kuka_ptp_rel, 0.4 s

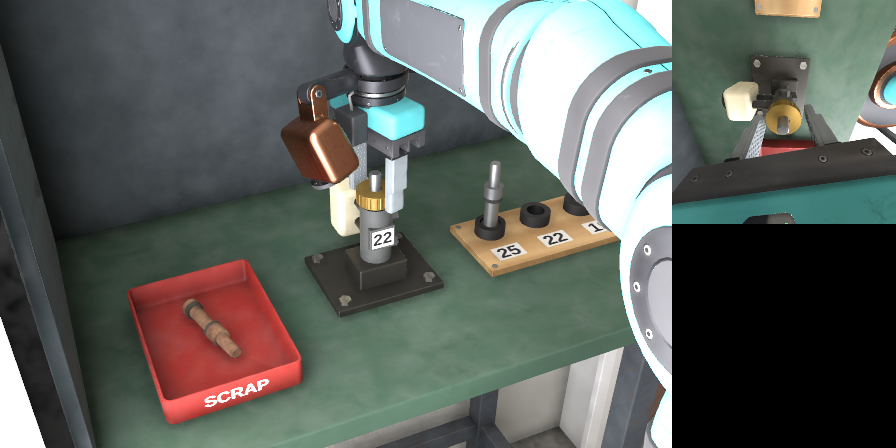R joints -8 2 98 0 79 -111, 671 86 954, 0 0 -100, -88 -48 0, 55. Camera -114 244 1453, 82 -11 -56, -16 -99 -3

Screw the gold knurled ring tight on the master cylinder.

PTP_REL {A1 0.10, A2 0.04, A3 -0.04, A4 0.23, A5 0.08, A6 -41.81}
GRIP(15.1)
